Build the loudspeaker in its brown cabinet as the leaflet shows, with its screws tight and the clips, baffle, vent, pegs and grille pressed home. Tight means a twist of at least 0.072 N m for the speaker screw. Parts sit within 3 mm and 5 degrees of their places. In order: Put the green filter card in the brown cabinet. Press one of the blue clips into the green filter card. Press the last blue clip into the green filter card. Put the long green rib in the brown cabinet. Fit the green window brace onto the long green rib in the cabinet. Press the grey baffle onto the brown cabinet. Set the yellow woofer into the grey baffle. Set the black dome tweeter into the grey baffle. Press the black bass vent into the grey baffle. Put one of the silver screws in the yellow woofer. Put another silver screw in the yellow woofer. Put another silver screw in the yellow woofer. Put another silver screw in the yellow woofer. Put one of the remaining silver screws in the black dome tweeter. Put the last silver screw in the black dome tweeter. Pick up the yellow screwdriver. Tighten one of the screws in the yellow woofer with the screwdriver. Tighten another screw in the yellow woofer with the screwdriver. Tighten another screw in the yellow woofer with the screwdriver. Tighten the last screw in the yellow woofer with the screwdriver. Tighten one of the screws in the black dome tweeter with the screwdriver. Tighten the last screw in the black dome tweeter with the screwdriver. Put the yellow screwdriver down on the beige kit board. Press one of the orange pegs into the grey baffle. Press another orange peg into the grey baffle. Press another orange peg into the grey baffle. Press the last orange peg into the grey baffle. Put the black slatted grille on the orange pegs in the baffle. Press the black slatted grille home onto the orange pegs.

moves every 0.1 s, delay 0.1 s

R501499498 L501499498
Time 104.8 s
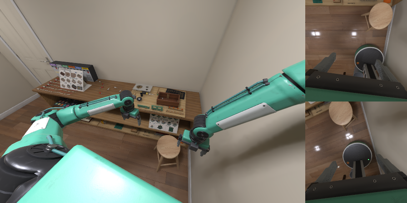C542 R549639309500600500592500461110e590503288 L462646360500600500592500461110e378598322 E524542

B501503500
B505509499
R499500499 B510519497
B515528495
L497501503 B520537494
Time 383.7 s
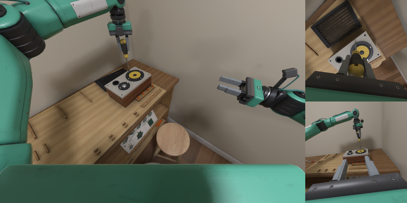C551 R567567333413500549549499587048e662563226 L456567405501600501599499512033e408521325 E500550

L498501500500443500500
L498501500501444500500e505495500
L499501499501444500500
L498501499501444500500e504494499
L498502499501451500500
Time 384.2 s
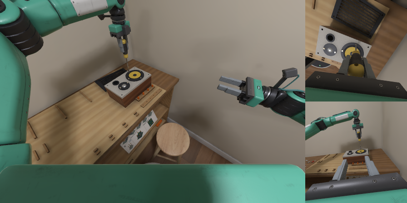C551 R567567334413500549549499587048e662563227 L456567406501600501532499595033e409519325 E500550

L499501499500490500500
L500501499500531500500e501505502
L500501499500553500500
L499501499500558500500
L499501499500559500500e499509503
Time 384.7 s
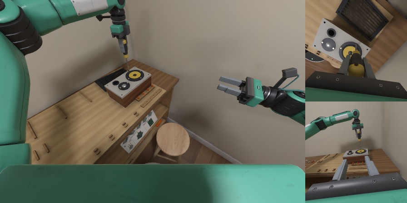C551 R567567334413500549549499587048e662563227 L456568405500600501533499594033e410518325 E500550

L499501498500559499500
L499501498500559500500e499507502
L499501498500559500500
L499501498500559500500e499507502
L498501498500559499500
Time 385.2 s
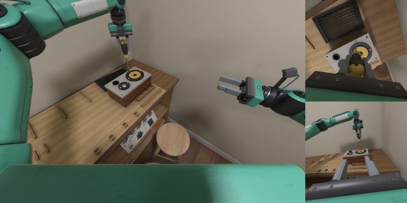C551 R567567334413500549549499587048e662563227 L456567405500600501598500519033e408522326 E500550

L498501499500559499500e498507502
L498501499500559500500
L499501499500560500500
L498501499500559500500e500507502
L498501499500559500500
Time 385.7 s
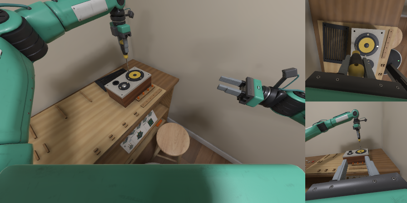C551 R567567334413500549549499587048e662563227 L456568405500600501566501425033e407525327 E500550

L498501499500559500500e500505502
L498501499500559500500
L498501499500559500500
L498501499500559500500e501506502
L498501500500559500500
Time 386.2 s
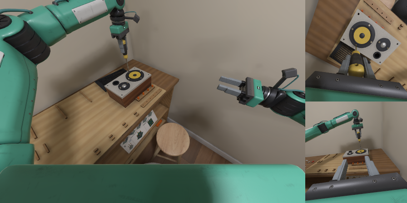C551 R567567334413500549549499587048e662563227 L456568405500600501468501405033e406528327 E500550

L498501500500558500500e502505502
L498501500500558500500
L498501500500559500500e502504502
L499501500500555500500
L499501500500535500500
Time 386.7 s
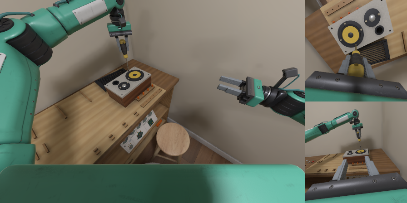C551 R567567334413500549549499587048e662563227 L455568405500600501402501481033e406529328 E500550

L499501499500514500500
hold
hold
L498498499500494500500
L498496499500484500500
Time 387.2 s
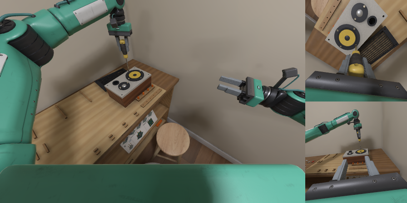C551 R567567334413500549549499587048e662563227 L456568405500600501401500512033e406530328 E500550

L498495498500467500500e502495499
L499496498500453500500e502494498
L499498497501446500500e501495499
L499500498500444500500
L499499498500444500500
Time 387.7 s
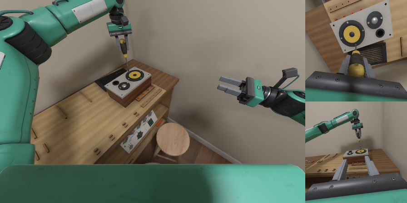C551 R567567333413500549549499587048e662563226 L455567405500600501413501450033e406528327 E500550

L500499498500444500500e504495500
L500499498500444500500
L500498498501444500500
L500499498500444500500e503497499
L499499499500444499500
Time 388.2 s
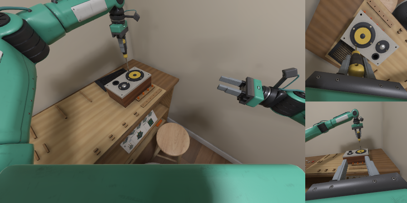C551 R567567333413500549549499587048e662563226 L456567405500600501486501401033e406526327 E500550

L500499499500443499500
L500499499500444500500e504496499
L500499499500444500500
L500498500501444500500e505494500
L499499499500444500500
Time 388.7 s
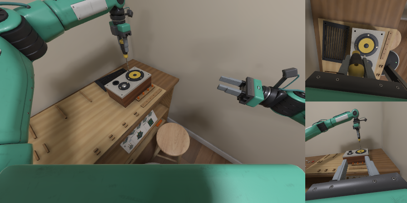C551 R567567333413500549549499587048e662563226 L456567405501600501583500444033e407524326 E500550

L499499499500444500500e505495500
L499499500500443500500
L499499500501443500500e505495499
L498500500501444500500
L498500499501444499500e503496500
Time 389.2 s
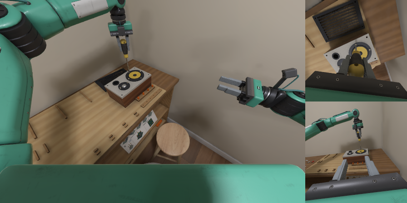C551 R567567334413500549549499587048e662563226 L456567405500600501591500542033e409521326 E500550

L499501499500444499500
L498501499500444500500e505495500
L499501500500444500500
L498502499501452500500
L499501499501490500500e502500500
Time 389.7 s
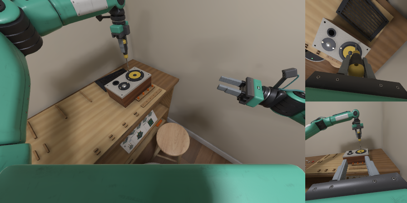C551 R567567334413500549549499587048e662563227 L456568406501600501513499599033e410518325 E500550

L499501499500531500500
L500501499500553500500e501507503
L500501499500558500500
L499501498500559500500
L499501498500559499500e498508502
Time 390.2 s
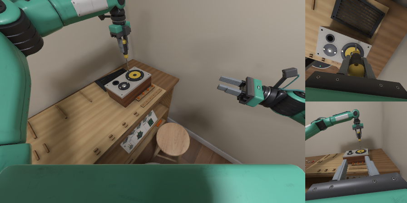C551 R567567334413500549549499587048e662563227 L456568405500600501552499585033e409519325 E500550

L499501498500559499500
L499501498500558500500
L499501498500558500500e499507503
L498501499500558499500
L498501499500559499500e499506502
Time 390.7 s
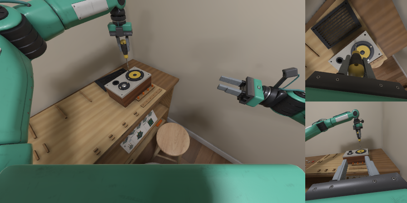C551 R567567334413500549549499587048e662563227 L456568405500600501600500498033e408523326 E500550

L498501498500559500500
L499501498500559500500
L498501499500559500500e499508502
L498501499500559500500
L498501499500555500500e500504501
